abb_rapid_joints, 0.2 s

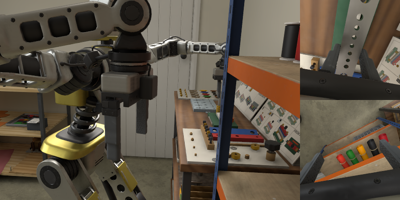R joints 28 103 -7 121 -69 102 -151, 291 -391 220, 0 0 -100, 0 100 0, 110. L joints 125 76 -123 98 -82 91 125, 406 430 136, 0 0 -100, 96 26 0, 38. Torso joints 343. Base. Camera 464 -788 399, -31 92 -24, 94 33 2
T_ROB_R: MoveAbsJ [27.5,103.1,-6.8,121.1,-68.7,101.7,-150.7], vmax, fine, tool0;
T_ROB_R: g_MoveTo 110.0;
T_ROB_L: MoveAbsJ [125.4,76.2,-122.8,98.0,-81.9,90.7,124.8], vmax, fine, tool0;
T_ROB_L: g_MoveTo 37.8;
Set_torso [343.1];
Set_base [0.0,0.0,0.0];

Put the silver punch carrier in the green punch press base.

T_ROB_R: MoveAbsJ [27.7,103.1,-7.0,121.1,-68.7,101.6,-150.7], vmax, fine, tool0;
T_ROB_L: MoveAbsJ [123.3,76.9,-123.3,98.8,-83.1,87.9,125.0], vmax, fine, tool0;
T_ROB_L: g_MoveTo 0.0;
Set_base [-0.1,0.0,0.0];
